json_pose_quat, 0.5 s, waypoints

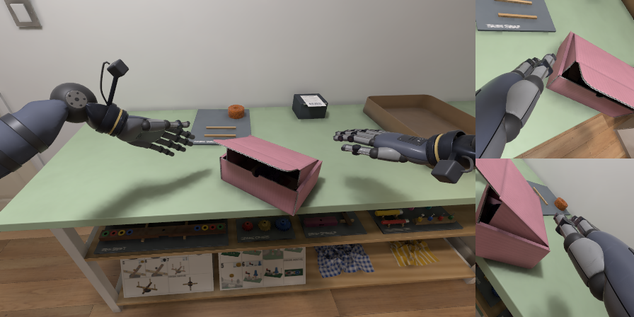R 526 -311 932, 27 15 -95, 82 47 31, 29, tips 55 104 75, 27 143 97, 4 153 102, -18 145 97, -40 123 85. L 579 102 963, -40 -74 -53, -90 22 38, 30, tips 56 -104 74, 27 -144 97, 4 -154 102, -18 -145 98, -40 -123 85. Base. Head -3 36. Camera 137 -4 1269, 80 -4 -59, -5 -100 0
{"right": {"position": [0.526, -0.311, 0.932], "rotation": [0.080, 0.495, 0.855, 0.134], "gripper": 0.029, "thumb": [0.055, 0.104, 0.075], "index": [0.027, 0.143, 0.097], "middle": [0.004, 0.153, 0.102], "ring": [-0.018, 0.145, 0.097], "little": [-0.040, 0.123, 0.085]}, "left": {"position": [0.579, 0.102, 0.963], "rotation": [0.461, 0.610, -0.628, 0.144], "gripper": 0.030, "thumb": [0.056, -0.104, 0.074], "index": [0.027, -0.144, 0.097], "middle": [0.004, -0.154, 0.102], "ring": [-0.018, -0.145, 0.098], "little": [-0.040, -0.123, 0.085]}, "base": [0.000, 0.000, 0.000], "head": [-0.049, 0.636]}

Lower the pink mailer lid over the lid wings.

{"right": {"position": [0.513, -0.349, 0.854], "rotation": [0.028, 0.376, 0.924, 0.066], "gripper": 0.030, "thumb": [0.056, 0.103, 0.075], "middle": [0.005, 0.153, 0.102], "ring": [-0.017, 0.144, 0.098], "little": [-0.040, 0.122, 0.085]}, "left": {"position": [0.616, 0.053, 0.938], "rotation": [0.567, 0.638, -0.507, 0.120], "little": [-0.040, -0.122, 0.086]}}
